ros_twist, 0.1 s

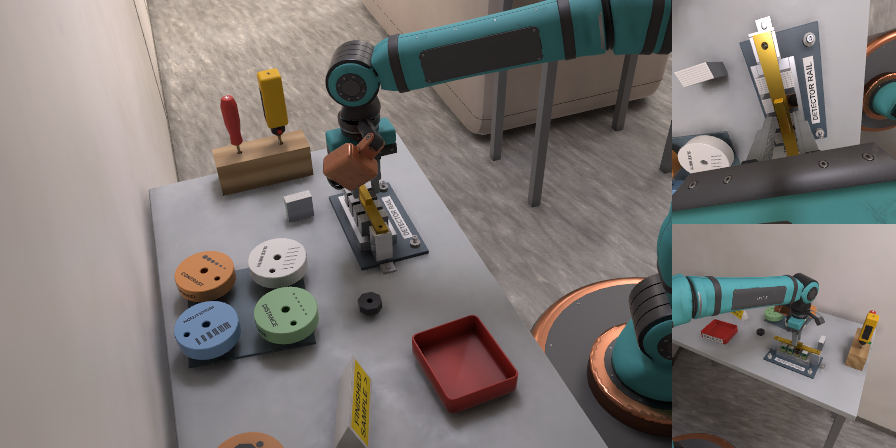R 473 -397 933, -1 1 -100, -94 33 1, 27. Camera 1033 423 1672, -40 -66 -63, -81 57 -9

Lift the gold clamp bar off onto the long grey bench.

twist: {linear: {x: -0.003, y: 0.000, z: -0.008}, angular: {x: 0.00, y: 0.00, z: 0.00}}
gripper: {position: 0.027}
